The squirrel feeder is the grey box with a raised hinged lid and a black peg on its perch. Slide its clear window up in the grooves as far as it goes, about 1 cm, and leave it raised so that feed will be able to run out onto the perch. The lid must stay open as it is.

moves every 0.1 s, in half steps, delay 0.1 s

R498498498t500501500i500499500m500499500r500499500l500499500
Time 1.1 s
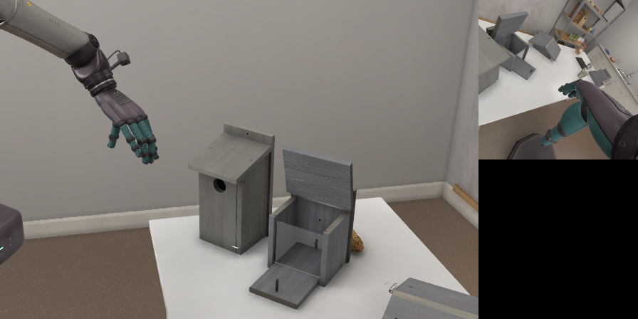C524 R443641574500600500585500447096t515488623i521606624m504606625r487607622l472604602e382543520

R510504500500492498500t500512501i500488501m500488500r500488500l500491505
R530510501498480496500t500511501i500487501l500492504
R556520502498468494500t500515501i500487501m500488500r500489500
R578528503498460494500t500513500i500488500m500488500r500489500l501490504
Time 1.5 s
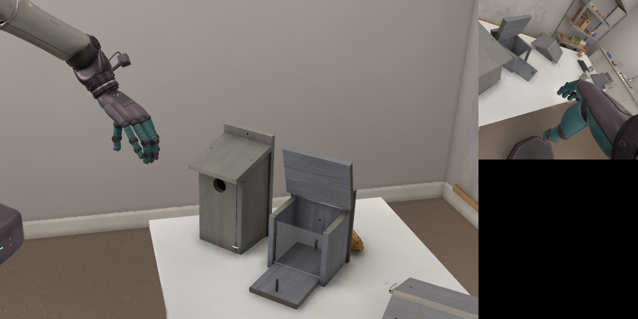C524 R446642574501600499588499452081t515498624i521594625m504596625r487596622l472596607e382543520

R592532504498456492500t500513500i500489500m500488500r500488500l500487502
R600536504496454492500t500512500i500490500m500488500r500488500l500487501
R600536504496452492500t500512500i500489500m500488500r500488500l500490500
R600538504498452492500t500510500i500488500m500488500r500488500l500490499
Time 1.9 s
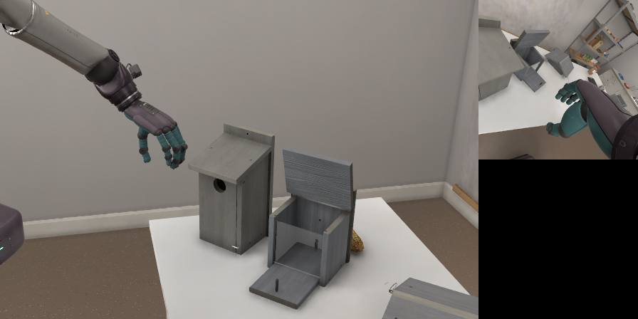C524 R461648576505600498597495475052t515513624i521581626m504582625r488582622l473580609e387545522

R600536506498452492500t500509500i500495500m500490500r500489500l500496500
R602538506498452490500t500502500i500495500m500495500r500495500l500496500
R600538506498452490500t500503500i500497500m500497500r500497500l500498500
R600540506498452490500i500496499
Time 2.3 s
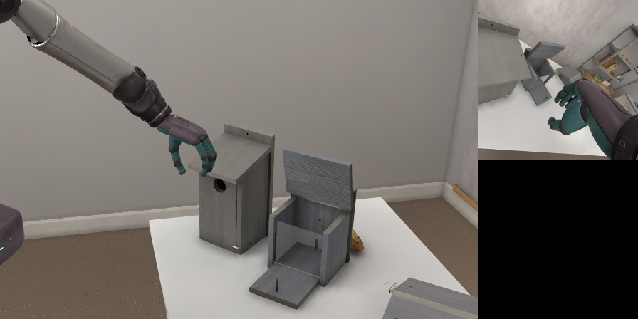C524 R478654577510600498600491502034t515522625i521572626m504571625r488571622l473574609e396550523

R600540506498452492500t501508498i500494499m500497499
R600540506498452492500t500501500i500499500m500499500l500499500
R600542508498452492500i500501500
R598544508498452490500
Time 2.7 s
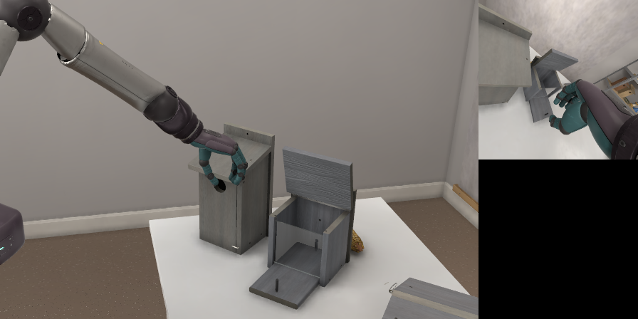C524 R497662578514599499594487532027t515525624i521568625m504569625r488570622l472572609e411559522

R597544510498452490500m500501500
R597546510498452490500
R597546512498452492500
R597548512498452492500
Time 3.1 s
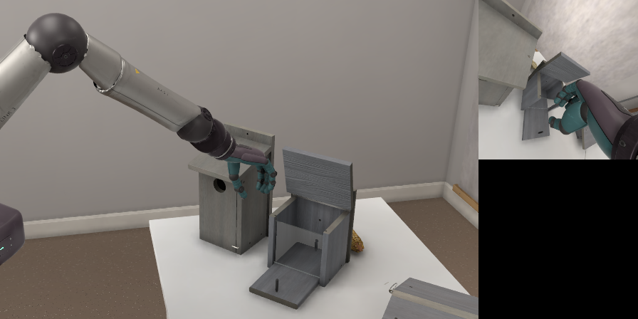C524 R513670581519598501580484557030t515524624i521569625m504570625r488570622l472572609e429573512

R597548512500452492500
R595550510500454490500
R586552508500456490500
R572554507500458492500
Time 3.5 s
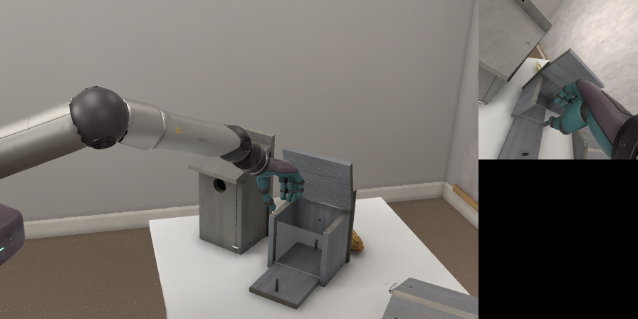C524 R529678584522597505561482577030t515524624i521569625m504570625r488570622l472572609e444602498

R552552506500466494500
R532546507500474496500
R516532505500482496500
R506518504
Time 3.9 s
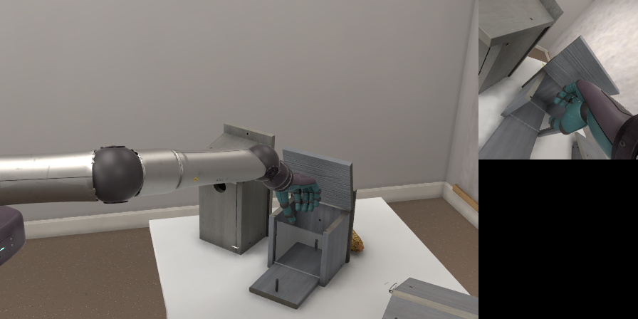C524 R536686585523597508548481585030t515524624i521569625m504570625r488570622l472572609e447620499

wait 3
R496496498
hold
R496500498t500501500i500501500r500498500l500498500
R496518500t500507499i500498500m500498500
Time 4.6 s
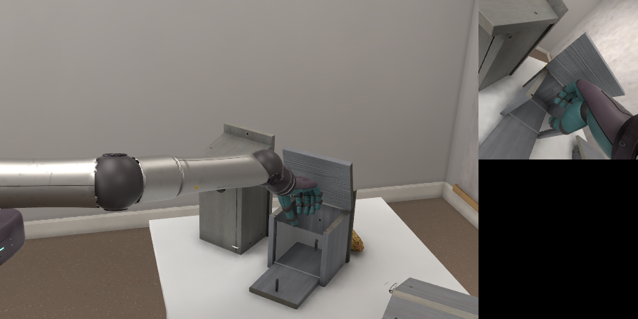C524 R537687586524597509546481587030t515524624i521569625m504570625r488570622l472572609e447624501

R494536502t500505500i500496500m500495500r500495500l500495500
R494552504t500504500
R494554502t500503500i500496500m500495500r500495500l500495500
R494546502t500503500i500496500m500496500r500496500l500496500
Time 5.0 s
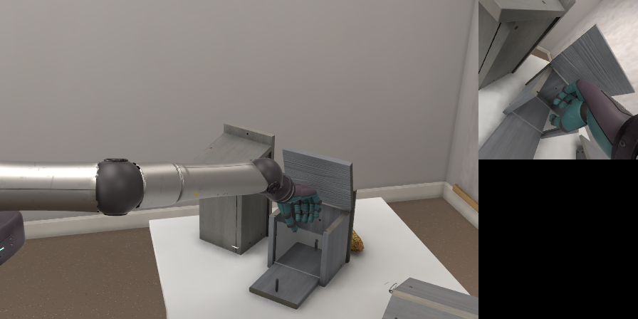C524 R537694586524597509546481587020t515529624i521565625m504565625r488565622l472567609e447627502

R494534500i500496500
Rt500506498m500498499
Rt500499500i500501500m500499500
Rt500505498i500498499m500498499
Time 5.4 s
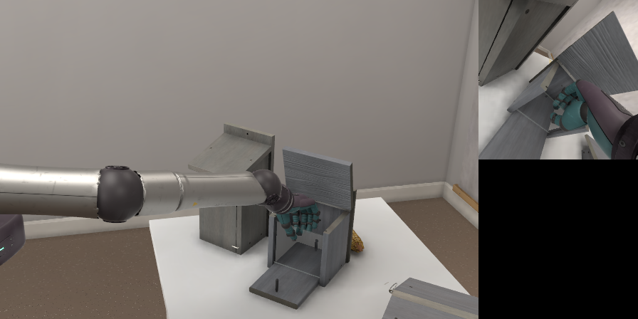C524 R536699586524597509546481587012t515534623i521561625m504561625r488562622l472564609e446632503

Rt500501501i500496500m500496500r500495500l500495500
Ri500497500m500496500
Ri500498501m500496501r500494500l500495500
Rt500503500i500496500m500496500r500494500l500495500
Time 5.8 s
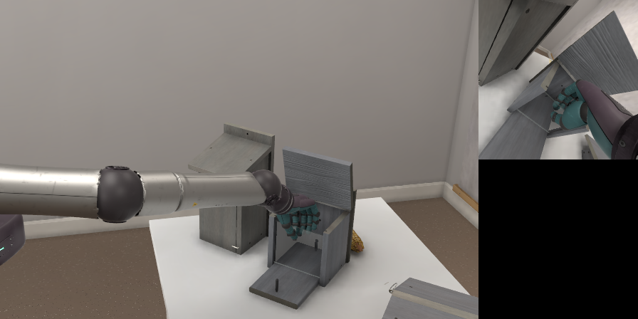C524 R536699586524597509546481587008t515535624i521559625m504558625r488557622l472559609e446632503

Rt500504500m500495500r500494500l500495500
Ri500495500m500495500l501495500
Rt500504500i500496500m500498500r500500499
Rt500499500i500495500m500501499
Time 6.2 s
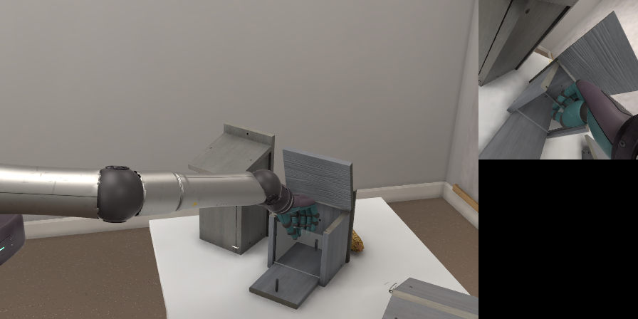C524 R536699586524597509546481587001t515538624i521555626m504554626r487553623l472554609e446632503

Rt500507497i500497498m500497498r500497499l500497500
Rt502518493i499492496m500493497r501497499
Rt503527487i499486493m501490496r501496498
Rt503527487r501495498l501498499
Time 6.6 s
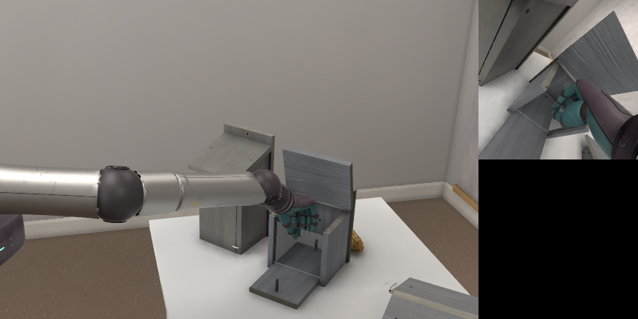C524 R536699586524597509545481587000t515540623i521553625m504553625r488553622l472551610e446632504

Rl501498499
R496492498t503525488r500496498
R496486498r501495498
R496482498i497486493
R496478498
hold
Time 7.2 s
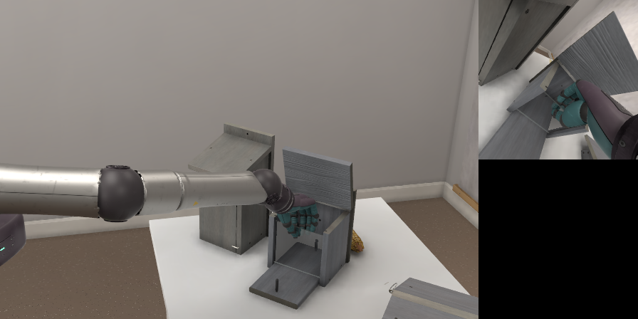C524 R536699586524597508545481587000t516541623i521553625m505553625r488553622l473550609e446631503

R496484498
hold
R496486498
hold
R496488498
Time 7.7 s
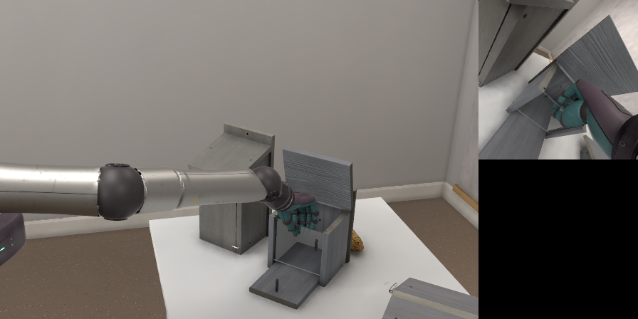C524 R536697586524597509545481587000t516541623i519553625m505553625r488553622l472550609e446630503

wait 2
R496490498t502525488m500491495l502499500
R496488498
hold
R496488498t502524489i500486494
R496492498t501512496i500493498m500496498r500498499l501500500
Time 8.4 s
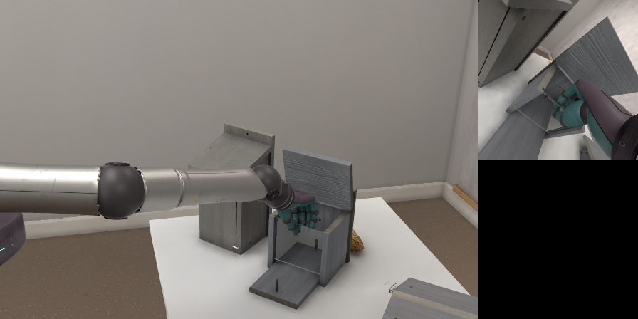C524 R536697586524597509545481587000t515541623i519553625m505553625r488553622l473550609e446630503

Rt500499500i500501500m500501500r500501500l500501500
Rt500498500i500502500m500502500r500503500l500502500
Rt500496500i500504500m500504500r500504500l500504500
Rt500495500i500506500m500507500r500505500l500512501
Rt500495500i501506500r500506500l499509500
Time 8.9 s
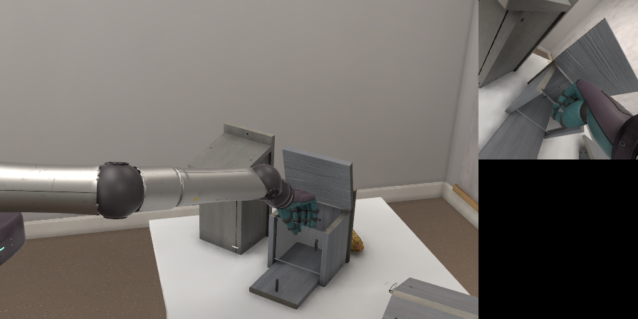C524 R536696586524597509546481587002t515538624i519556625m505556626r488556622l473552609e446629502

R496500500i501503500l500505499
Rt500498500i501501500l500504499
R496488500t500496500i501502500m500502499r500503500l500506500
R496470498t500497500i501501500m500501499r500502499l500505500
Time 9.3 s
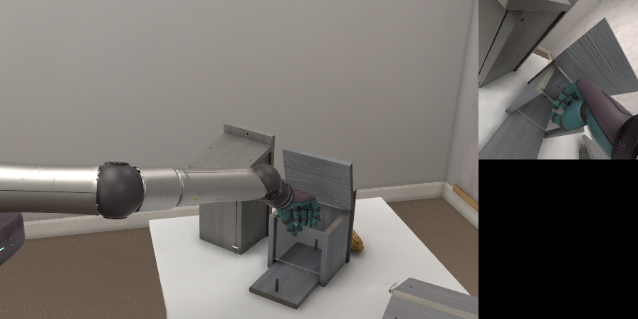C524 R536696586524597509546481587013t515533624i520561625m505562626r488562622l472562609e446629503

R496448496t500494501i500505501m500505500r500505499l500506500e502478490
R494432494t500497500i500502500m499502500r500502500l500502500
R487422487t500494500i500507500m500506500r500506500l500506500
R481416473t500498500i500502500m500502500r500502500l500501500
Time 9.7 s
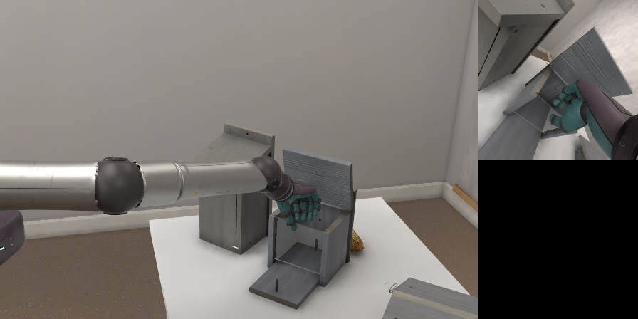C524 R536688586524597509546481587021t515528624i521565625m504565625r488566622l472568609e447624500

R470420455t500493500i500507500m500507500r500507500l500507500
R459426436t500498500i500502500m500502500r500502500l500502500
R451438424t500492500i500507500m500507500r500507500l500508500
R445448418t500498500i500502500m500502500r500502500l500501500
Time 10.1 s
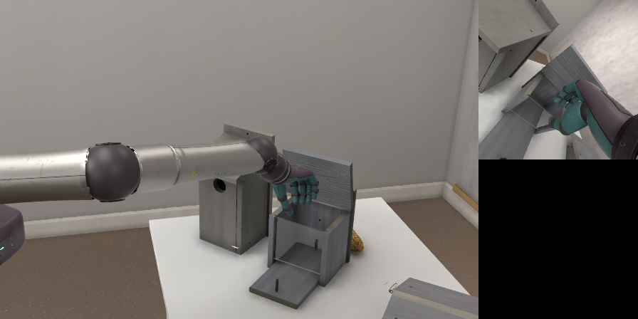C524 R533677580524597509546481587032t515523624i521570625m504571625r488571622l472573609e446614491

R449462424t500493500i500507500m500507500r500507500l500507500
R457474438
R470486459e486484457
R483492479
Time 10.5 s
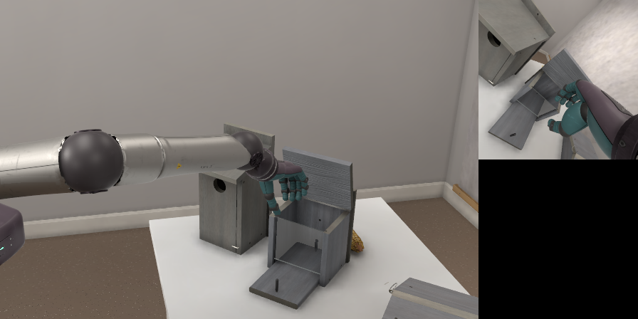C524 R524670567524597509546480587045t515517624i521577625m504577625r488578622l472580609e442602474

hold
hold
R496498498
R496498498
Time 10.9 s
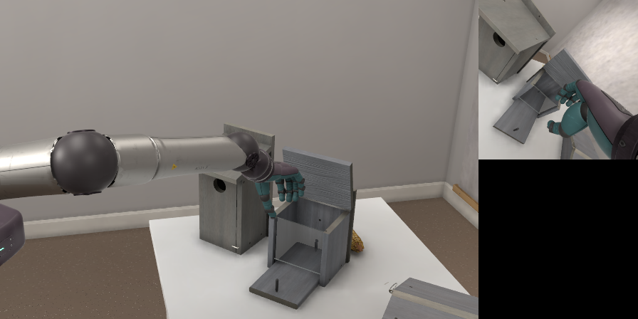C524 R523669565524597509546481587047t515516624i521578625m504578625r488578621l472580609e442602473

hold
hold
hold
hold
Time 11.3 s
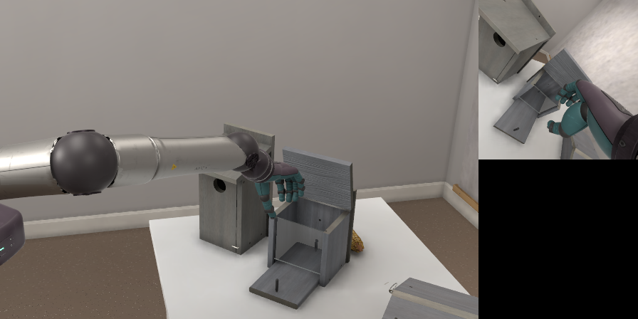C524 R523669565524597509546481587047t515516624i521578625m504578625r488578621l472580609e441602472

hold
hold
hold
hold
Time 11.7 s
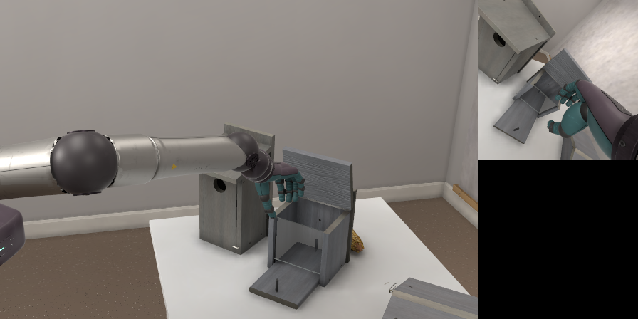C524 R523669565524597509546481587047t515516624i521578625m504578625r488578621l472580609e441602472

done
